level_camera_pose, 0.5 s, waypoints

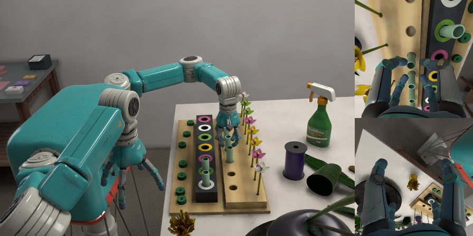R -150 559 715, 0 100 0, 20 0 98, 126, tips 0 -73 123, 72 0 123, 0 72 123, -72 0 123. L 129 733 1155, -2 100 0, -74 -1 -67, 39, tips 0 27 123, 27 0 123, 0 -26 123, -27 0 123. Base. Camera 869, -4 47 88, 100 7 0
R462640429500600500520500598126t500500500i500500500m500500500r500500500 L532683539498600500426499433039t500500500i500500500m500500500r500500500 B500500500

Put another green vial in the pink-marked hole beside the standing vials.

L534687540499600500426499433033t500496500i496500500m500504500r504500500
